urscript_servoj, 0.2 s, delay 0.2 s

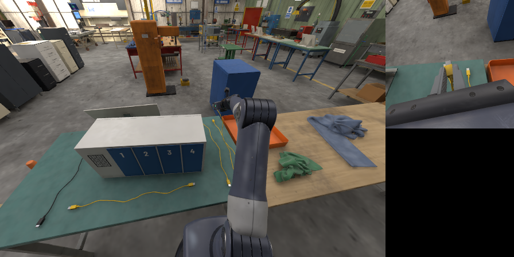R joints 13 52 57 53 32 112, 795 -69 215, 77 26 -57, 33 -95 0, 15. Torso joints 535. Base. Head -4 42. Camera 25 147 707, 74 -5 -67, -7 -100 0
servoj([0.2252, 0.8992, 0.9972, 0.9307, 0.5665, 1.9478])
rq_move(221)
set_torso([0.535])
set_base([0.000, 0.000, 0.0000])
set_head([-0.0736, 0.7349])

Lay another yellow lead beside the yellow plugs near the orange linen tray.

servoj([0.1853, 1.1396, 0.8209, 0.9961, 0.5003, 1.8893])
rq_move(254)
set_base([0.000, 0.000, -0.0004])
